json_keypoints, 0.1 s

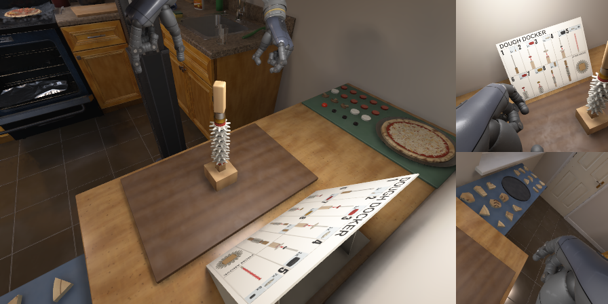R 426 -103 399, 0 1 -100, 8 -100 -1, 57, tips 15 -2 124, 16 96 125, 6 44 74, -10 40 65, -21 40 59. L 440 192 316, 0 -41 -91, -100 0 0, 30, tips 16 -16 107, 16 -78 108, 6 -44 74, -10 -40 66, -22 -39 59. Base. Camera 878 -225 584, -57 39 -72, 55 84 2
{"right": {"points": [425.8, -104.1, 519.1, 423.2, -64.9, 399.3, 429.4, -142.0, 398.9], "thumb": [15.0, -2.4, 124.0], "index": [15.5, 96.1, 125.1], "middle": [6.4, 43.9, 74.2], "ring": [-9.6, 40.2, 64.8], "little": [-21.4, 39.8, 58.8]}, "left": {"points": [440.2, 241.1, 425.0, 415.1, 192.1, 315.6, 464.6, 192.0, 315.4], "thumb": [16.1, -16.2, 107.0], "index": [16.2, -77.8, 107.6], "middle": [6.0, -43.6, 74.2], "ring": [-9.7, -40.5, 66.0], "little": [-21.6, -39.4, 59.2]}, "base": [0.0, 0.0, 0.000]}

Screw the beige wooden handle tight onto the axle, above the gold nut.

{"right": {"points": [412.7, -118.2, 520.2, 409.3, -79.4, 400.2, 415.3, -156.7, 400.1], "thumb": [15.1, -2.2, 124.0], "index": [15.2, 96.5, 124.7], "middle": [6.4, 43.9, 74.3], "ring": [-9.6, 40.3, 65.0], "little": [-21.4, 38.8, 59.8]}, "left": {"points": [440.5, 241.3, 425.1, 415.3, 192.4, 315.6, 464.9, 192.2, 315.4], "thumb": [15.7, -16.1, 106.9], "index": [15.8, -78.1, 107.7], "middle": [6.0, -43.7, 73.4], "ring": [-9.8, -40.5, 65.4], "little": [-21.5, -39.3, 59.3]}}
